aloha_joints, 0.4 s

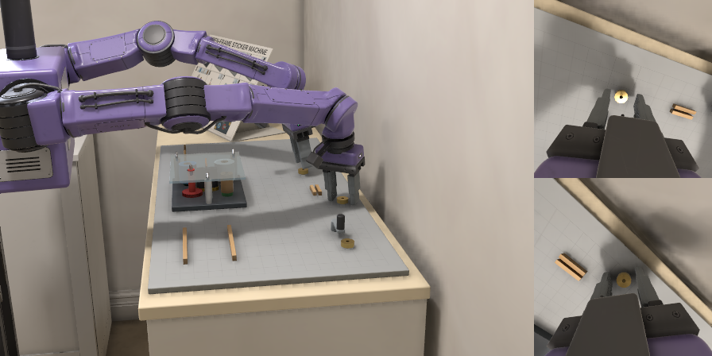R joints 96 11 58 34 -31 -81 -7, 711 -168 29, 14 15 -98, 73 -68 0, 44. L joints 107 -3 42 45 -27 -74 58, 681 52 49, 21 0 -98, 4 -100 1, 44. Torso joints 672. Base. Camera 230 -1585 574, 20 93 -32, 98 -22 -2
[1.873, -0.059, 0.726, 0.780, -0.475, -1.287, 1.008, 0.47, 1.683, 0.194, 1.008, 0.597, -0.548, -1.410, -0.125, 0.46, 0.672, 0.000, 0.000, 0.000]

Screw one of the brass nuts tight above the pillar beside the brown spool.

[1.873, -0.059, 0.726, 0.780, -0.474, -1.287, 1.008, 0.47, 1.683, 0.192, 1.009, 0.593, -0.546, -1.413, -0.126, 0.17, 0.672, 0.000, 0.000, 0.000]
